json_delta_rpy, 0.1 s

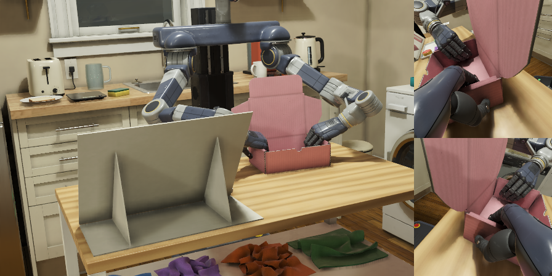R 461 -113 29, -44 18 -88, 3 98 18, 1, tips 21 44 120, 18 61 125, 4 60 124, -12 58 121, -28 60 108. L 491 115 32, -44 -9 -89, 14 98 -17, 8, tips 18 -43 119, 20 -65 125, 4 -66 124, -12 -69 120, -27 -70 109. Base. Camera 1920 -874 494, -90 37 -23, 39 92 -5

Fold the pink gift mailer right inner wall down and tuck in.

{"right": {"position": {"x": -0.3, "y": -0.1, "z": 0.2}, "grip": 0.00}, "left": {"position": {"x": -0.8, "y": 0.1, "z": -2.5}, "rotation": {"roll": 0.0, "pitch": 0.8, "yaw": -0.1}, "grip": 0.00, "middle": {"middle_x": -0.1, "middle_y": 1.1, "middle_z": -0.3}, "ring": {"ring_x": 0.0, "ring_y": 1.7, "ring_z": 0.0}}}
